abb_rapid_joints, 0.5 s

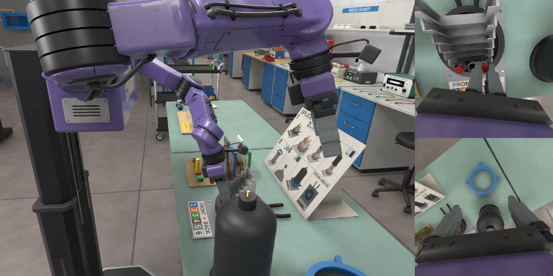R joints 143 71 45 104 63 95 19, 532 -416 395, 32 -12 -94, -35 -94 0, 94. L joints 62 -2 83 85 17 95 51, 412 -135 94, 29 -7 -95, -23 -97 0, 12. Torso joints 840. Base. Camera 250 -860 583, 13 92 -38, 99 -13 2
T_ROB_R: MoveAbsJ [143.2,71.3,45.2,103.7,62.7,95.3,18.8], vmax, fine, tool0;
T_ROB_R: g_MoveTo 94.0;
T_ROB_L: MoveAbsJ [62.4,-1.7,83.4,84.7,17.1,94.5,51.0], vmax, fine, tool0;
T_ROB_L: g_MoveTo 12.4;
Set_torso [839.6];
Set_base [0.0,0.0,0.0];

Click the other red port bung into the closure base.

T_ROB_R: MoveAbsJ [142.8,71.0,45.3,103.0,63.1,94.9,18.7], vmax, fine, tool0;
T_ROB_L: MoveAbsJ [60.1,-2.6,82.6,81.2,16.5,91.7,51.2], vmax, fine, tool0;
T_ROB_L: g_MoveTo 0.4;
